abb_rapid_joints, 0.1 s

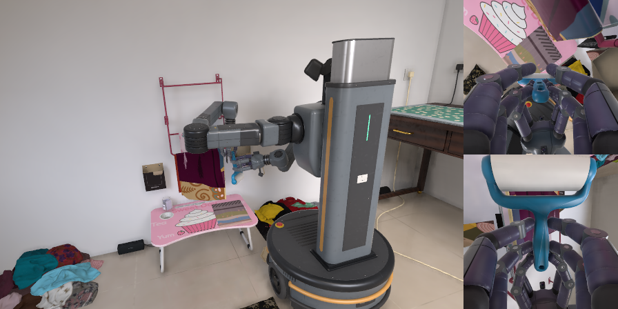R joints 92 3 -129 115 -23 -61 37, 428 330 564, 57 79 -20, -80 59 5, 17, tips 22 -17 175, 22 19 175, -22 21 176, -22 -21 176. L joints 95 91 -86 122 -91 97 -10, 455 358 622, 6 8 -100, 75 -66 0, 15, tips 22 17 176, 22 -17 176, -22 -21 177, -22 21 177. Torso joints 219. Camera -939 736 1102, 91 -26 -32, -29 -96 -5
T_ROB_R: MoveAbsJ [91.5,3.3,-128.9,114.7,-23.4,-60.7,36.8], vmax, fine, tool0;
T_ROB_R: g_MoveTo 17.1;
T_ROB_R: Set_thumb [22.1,-17.3,175.4];
T_ROB_R: Set_index [22.1,19.0,175.0];
T_ROB_R: Set_middle [-22.1,20.9,175.9];
T_ROB_R: Set_ring [-22.1,-21.3,176.0];
T_ROB_L: MoveAbsJ [94.7,90.7,-85.6,121.7,-91.0,96.9,-10.5], vmax, fine, tool0;
T_ROB_L: g_MoveTo 14.5;
T_ROB_L: Set_thumb [22.1,17.0,175.8];
T_ROB_L: Set_index [22.1,-16.7,175.9];
T_ROB_L: Set_middle [-22.1,-20.7,176.8];
T_ROB_L: Set_ring [-22.1,20.5,176.9];
Set_torso [218.5];

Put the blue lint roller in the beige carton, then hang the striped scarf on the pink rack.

T_ROB_R: MoveAbsJ [91.5,3.4,-128.9,114.8,-23.6,-60.6,36.9], vmax, fine, tool0;
T_ROB_R: g_MoveTo 2.2;
T_ROB_R: Set_thumb [22.1,4.6,165.4];
T_ROB_R: Set_index [22.1,-11.0,160.9];
T_ROB_R: Set_middle [-22.1,-13.0,159.9];
T_ROB_R: Set_ring [-22.1,12.6,160.0];
T_ROB_L: MoveAbsJ [94.7,90.8,-85.6,121.7,-90.9,96.8,-10.5], vmax, fine, tool0;
T_ROB_L: g_MoveTo 40.2;
T_ROB_L: Set_thumb [22.1,30.5,175.8];
T_ROB_L: Set_index [22.1,-30.1,175.9];
T_ROB_L: Set_middle [-22.1,5.3,160.2];
T_ROB_L: Set_ring [-22.1,-5.5,160.3];
